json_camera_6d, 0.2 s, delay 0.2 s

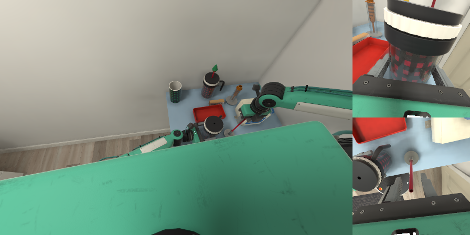R 334 15 664, -2 45 89, 99 -8 7, 42. L 198 77 782, 95 -16 28, 28 85 -45, 89. Base. Camera 801, 0 -46 -89
{"right": {"position": [0.334, 0.015, 0.664], "rotation": [-0.101, -0.888, 0.449, 0.995, -0.079, 0.067], "gripper": 0.042}, "left": {"position": [0.198, 0.077, 0.782], "rotation": [0.170, -0.502, -0.848, 0.278, 0.850, -0.448], "gripper": 0.089}, "base": [0.000, 0.000, 0.000]}

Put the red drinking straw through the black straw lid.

{"right": {"position": [0.334, 0.014, 0.664], "rotation": [-0.101, -0.888, 0.449, 0.995, -0.080, 0.067], "gripper": 0.000}, "left": {"position": [0.198, 0.077, 0.782], "rotation": [0.170, -0.502, -0.848, 0.277, 0.850, -0.448], "gripper": 0.079}, "base": [0.000, 0.000, 0.000]}
